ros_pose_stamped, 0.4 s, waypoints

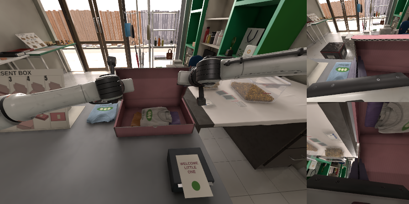R 645 -228 990, 81 -14 -57, 20 98 4, 2. L 658 107 983, 88 10 -47, 15 -99 5, 2. Base. Head -6 36. Camera 157 -9 1249, 80 -8 -59, -10 -99 0
right_pose: {position: {x: 0.6446, y: -0.2276, z: 0.9901}, orientation: {x: 0.098, y: 0.880, z: -0.028, w: 0.465}}
right_gripper: {position: 0.0025}
left_pose: {position: {x: 0.6576, y: 0.1067, z: 0.9834}, orientation: {x: -0.853, y: -0.077, z: -0.516, w: 0.014}}
left_gripper: {position: 0.0024}
base: {forward: 0.0000, left: 0.0000, turn_left: 0.000}
head: {pan: -0.104, tilt: 0.629}

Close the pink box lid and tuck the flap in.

right_pose: {position: {x: 0.6280, y: -0.2280, z: 0.9803}, orientation: {x: 0.100, y: 0.844, z: -0.028, w: 0.526}}
right_gripper: {position: 0.0036}
left_pose: {position: {x: 0.6412, y: 0.1075, z: 0.9743}, orientation: {x: -0.812, y: -0.085, z: -0.577, w: 0.007}}
left_gripper: {position: 0.0032}
